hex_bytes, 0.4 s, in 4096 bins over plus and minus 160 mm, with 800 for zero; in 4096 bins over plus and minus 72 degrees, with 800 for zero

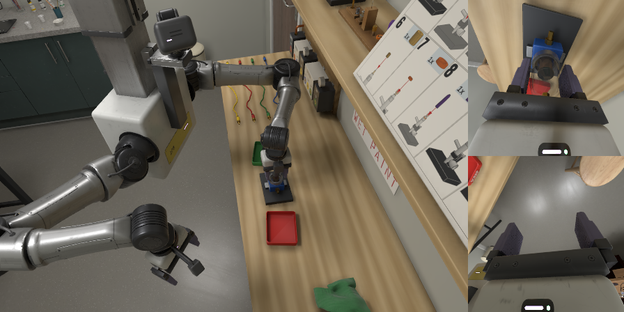R -200 737 343, 15 99 4, -47 11 -88, 94. L 67 887 719, 0 100 0, 99 0 13, 51. Base. Camera 978, -7 74 67, 100 9 0

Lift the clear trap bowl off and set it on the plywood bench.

8008008008008008000008008008008027FE874E0D800800800
